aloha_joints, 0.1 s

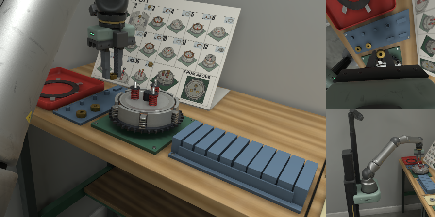R joints -22 45 13 62 -9 74 -44, 613 306 92, 0 0 -100, 98 -22 0, 24. Torso joints 441. Camera 23 -224 372, 77 48 -43, 55 -83 7
[-0.377, 0.785, 0.221, 1.074, -0.164, 1.296, -0.771, 0.22, 0.441]

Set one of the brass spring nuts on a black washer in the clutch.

[-0.293, 0.758, 0.328, 1.081, -0.230, 1.334, -1.250, 0.00, 0.441]
